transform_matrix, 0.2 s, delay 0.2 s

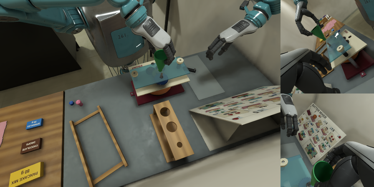R 479 -30 280, -4 21 -98, 97 23 1, 47, tips 15 16 124, 24 78 125, 6 77 125. L 544 208 203, -1 -17 -98, 8 98 -17, 46, tips 15 -16 124, 24 -77 126, 6 -77 125. Base. Camera 741 -244 603, -46 20 -87, 52 85 -8
right matrix: -0.227 0.973 -0.043 0.479 0.951 0.231 0.206 -0.030 0.210 0.005 -0.978 0.280; gripper: 0.047; thumb: 0.015 0.016 0.124; index: 0.024 0.078 0.125; middle: 0.006 0.077 0.125
left matrix: -0.996 0.085 -0.015 0.544 0.086 0.981 -0.173 0.208 0.000 -0.173 -0.985 0.203; gripper: 0.046; thumb: 0.015 -0.016 0.124; index: 0.024 -0.077 0.126; middle: 0.006 -0.077 0.125
base: 0.000 0.000 0.000

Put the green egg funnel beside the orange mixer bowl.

right matrix: -0.407 0.909 -0.085 0.390 0.888 0.416 0.194 0.002 0.212 0.004 -0.977 0.260; gripper: 0.032; thumb: 0.016 0.028 0.122; index: 0.023 0.071 0.125; middle: 0.006 0.071 0.123
left matrix: -0.996 0.085 -0.014 0.544 0.086 0.981 -0.172 0.208 0.000 -0.173 -0.985 0.202
